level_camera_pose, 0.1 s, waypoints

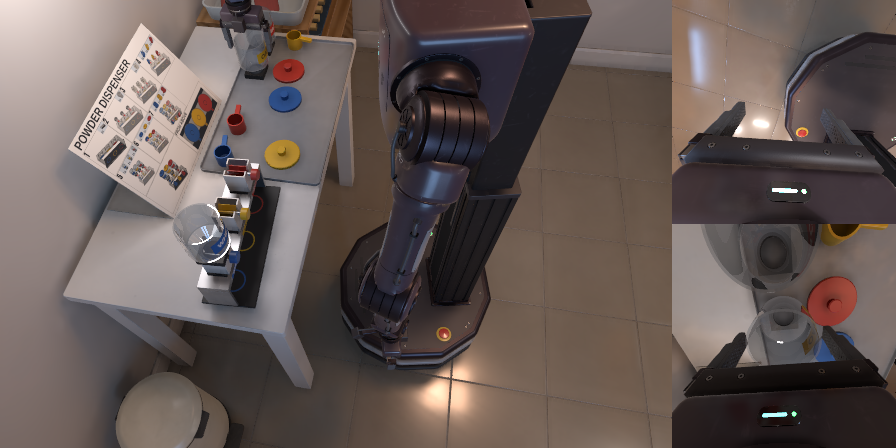R -307 948 1163, 0 100 0, 98 0 -19, 110. L 74 1335 374, 0 100 0, -2 0 100, 110. Base. Camera 1807, -5 87 50, 100 6 0
R423737541500600500598500481110 L518834343500600500498500600110 B500500500

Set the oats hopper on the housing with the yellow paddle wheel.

R423737541500600500598500481053 B500501500
